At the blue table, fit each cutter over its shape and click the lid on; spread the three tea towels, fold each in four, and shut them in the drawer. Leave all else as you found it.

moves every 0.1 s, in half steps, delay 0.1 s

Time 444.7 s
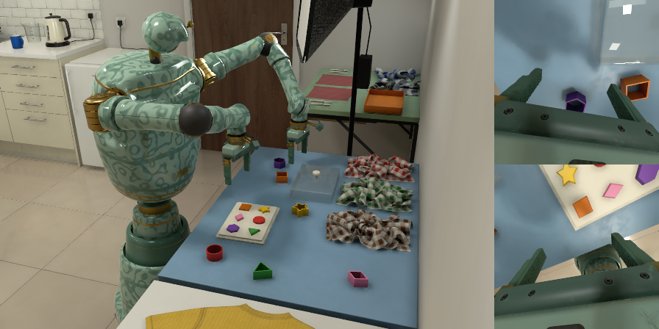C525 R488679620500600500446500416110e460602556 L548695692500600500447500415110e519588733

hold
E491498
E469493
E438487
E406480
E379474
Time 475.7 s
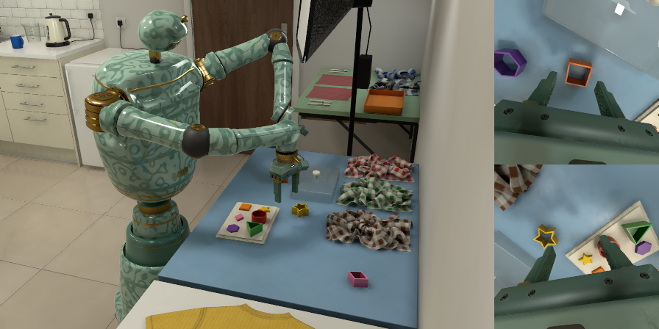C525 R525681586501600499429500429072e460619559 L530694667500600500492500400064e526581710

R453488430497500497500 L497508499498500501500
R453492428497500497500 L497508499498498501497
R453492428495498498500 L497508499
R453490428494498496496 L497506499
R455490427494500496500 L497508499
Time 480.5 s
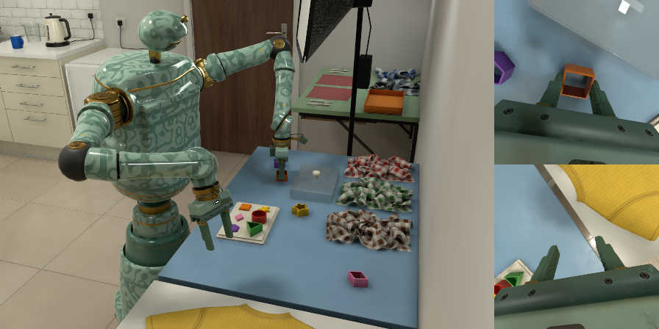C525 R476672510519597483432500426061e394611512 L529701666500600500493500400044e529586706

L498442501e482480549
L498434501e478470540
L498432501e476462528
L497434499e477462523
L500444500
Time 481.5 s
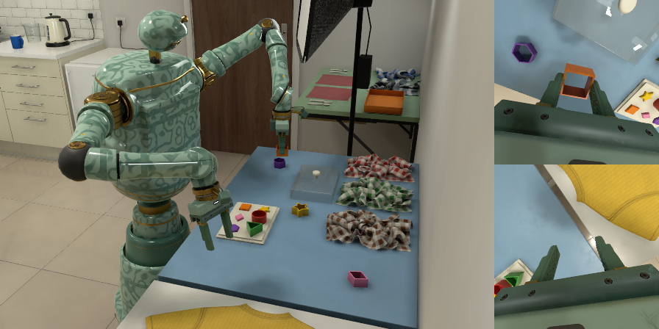C525 R476672510519597483432500426061e394611512 L529675666500600499493499400044e519572720

hold
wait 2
L501498502
L503494509500498500500
L509492518500494500500
L512490528500490500500
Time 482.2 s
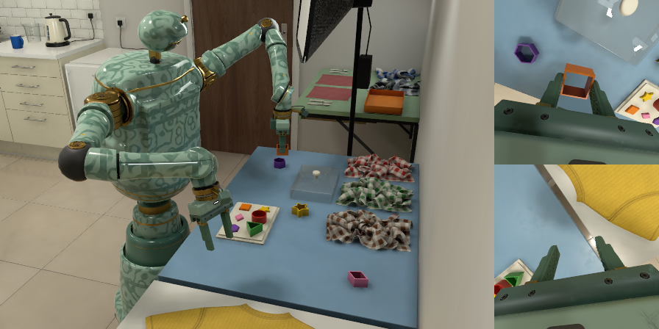C525 R476672510519597483432500426061e394611512 L530675667500600500494500400044e519572721

L515488537500488500500
L516484543500486500500
L513484548502484499500
L511486554502482499500
L510488556500480500500e465514557
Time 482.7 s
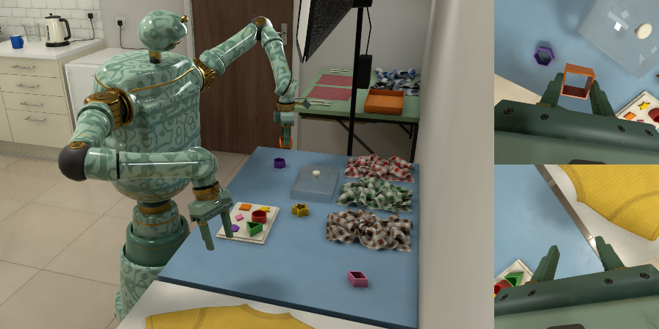C525 R476672510519597483432500426061e394611512 L534671678500600500507500400044e513572731

L503490556500480500500e463522558
L496498554502478499500e465526555
L487506547502478499500e468536552
L479514535502482499500e469556556
L473520518502486499500e478586551
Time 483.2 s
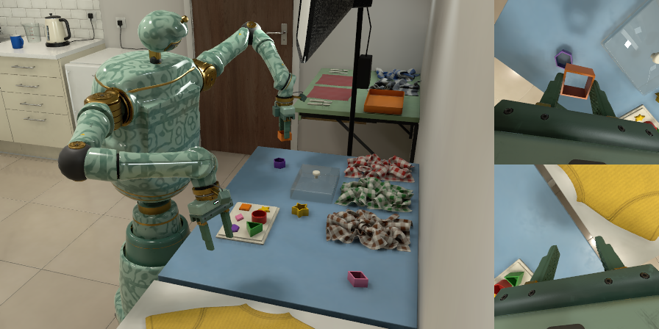C525 R476672510519597483432500426061e394611512 L534671692500600499527499404044e503579747

L472524499e488598538
L474522486e495594523
L475520477e503584508
L476518468502504499500e511576496
Re498498501 L478516463500510500500e519566487
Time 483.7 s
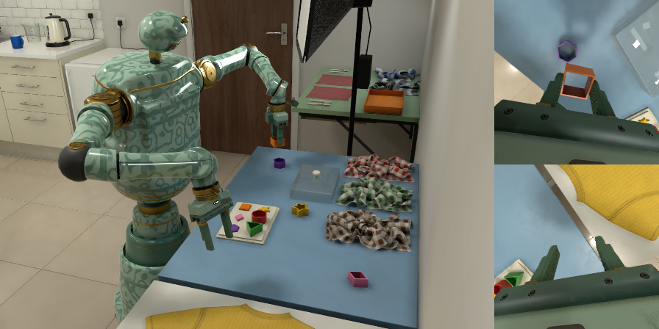C525 R476672510519597483432500426061e394611512 L526677690500600500531500405044e500603756

L476512458500514500500e523558477
L478510451500516500500e531550468
L478506446500518500500e536538464
L478502446500522500500e538528459
L481498447500524500500e539520454
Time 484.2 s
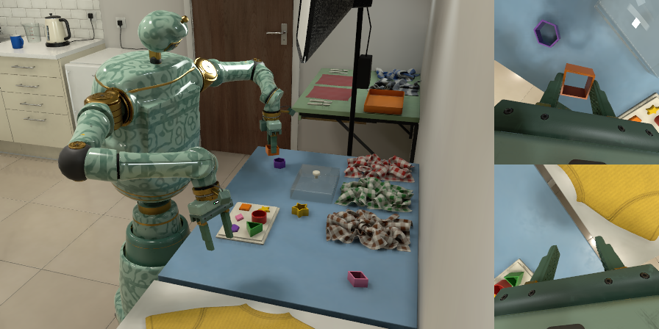C525 R476672510519597483432500426061e394611512 L520680677500600500516500401044e507618749

L484496449500524500500e539508454
L485492452500526500500e537498455
L488490455500526500500e534492460
L490488461498526501500e529486462
L492486467498524501500e525482468
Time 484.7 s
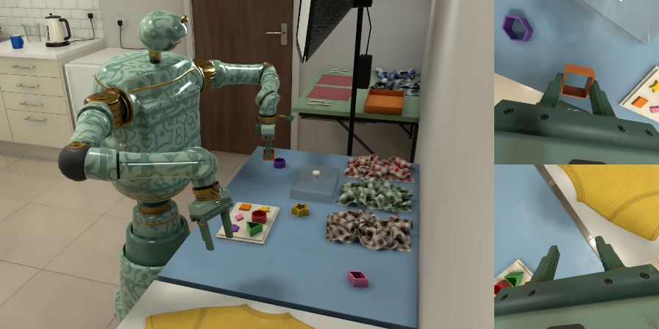C525 R476672510519597483432500426061e394611512 L516679664500600501492501400044e518619737

L494486472500522500500e521482471
L498488477500520500500e516482475
L500488483500516500500e512482481
L500490489500512500500e509486488
L501492491500510500500e507486491
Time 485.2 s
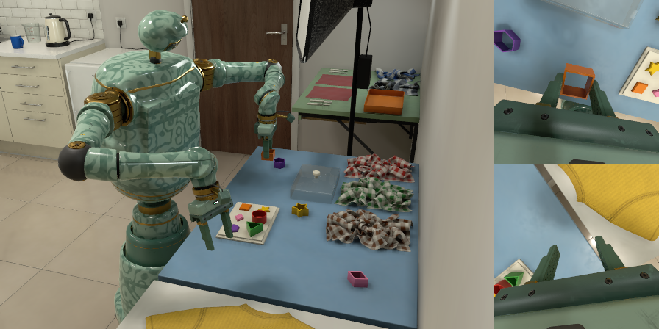C525 R476672510519597483432500426061e394611512 L516675657500600500473500404044e523614729

L501494496
hold
L500498500
hold
hold
L495502493
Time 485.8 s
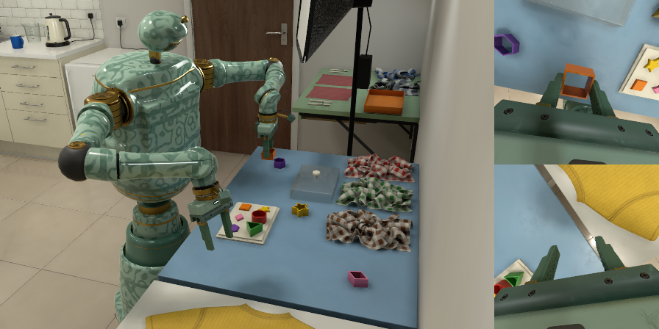C525 R476672510519597483432500426061e394611512 L516674656500600500470500405044e524612727

L490504484
L485510469
L479514454
L473518442498502501500
L470520434
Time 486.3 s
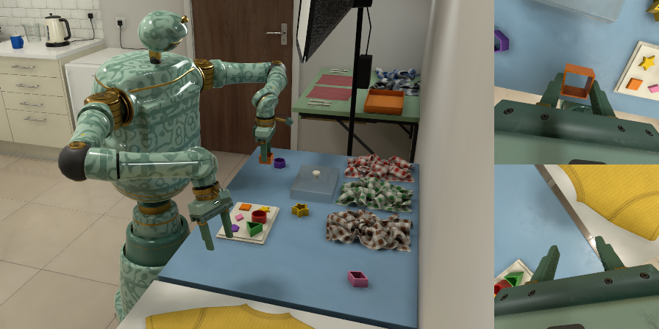C525 R476672510519597482432500426061e394611512 L513677650500600500470500405044e527614720

L469520431
L469520431
L469520431
L467520431
L467522433
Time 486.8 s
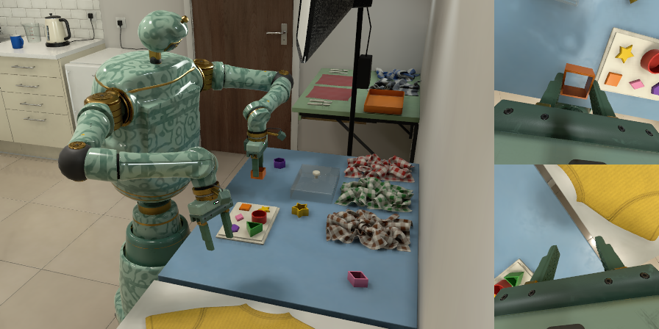C525 R476672510519597482432500426061e394611512 L504683631500600500469500405044e531619697

L469522432
L469522432
L471524438e483528436
L477530455
L485532471
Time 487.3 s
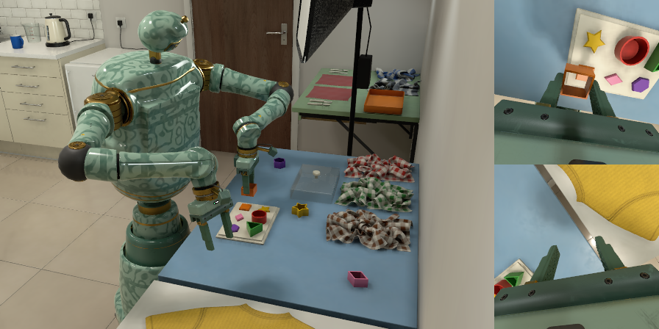C525 R476672510519597483432500426061e394611512 L496689612500600500469500405044e529624676

L491526486
L495516493
L497508499
L500502500
hold
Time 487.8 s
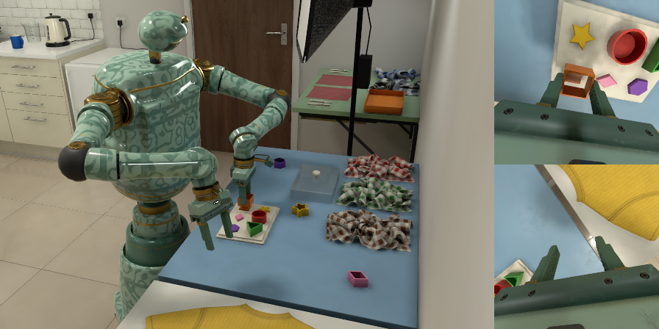C525 R476672510519597483432500426061e394611512 L493696608500600500469500405044e526629671

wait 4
L499498503
hold
L500498500
L500498500
hold
L499500503
L498504505
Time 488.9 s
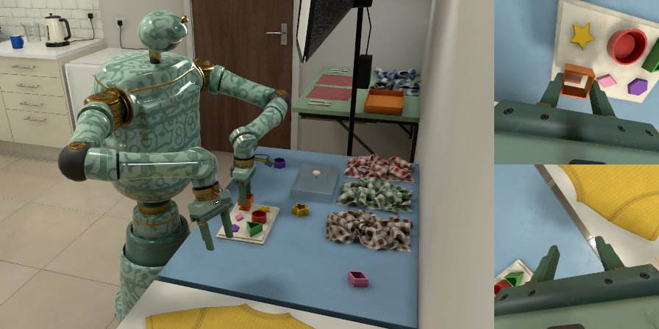C525 R476672510519597483432500426061e394611512 L494695608500600500469500405044e526629671

L496508508500498500500
L496508508
L498508505
L499508503
L499506503
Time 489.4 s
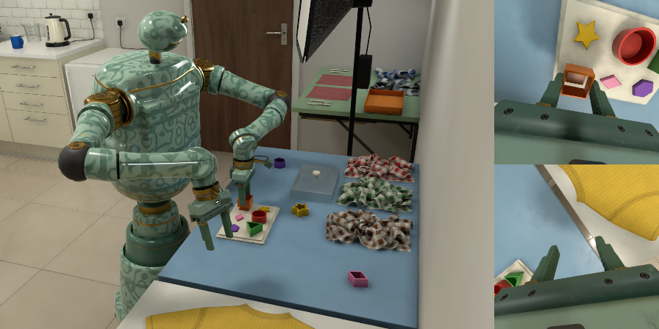C525 R476672510519597483432500426061e394611512 L493698610500600500470500405044e526630672

L498506501
L498504501
L500504500
L500504500
L500504500
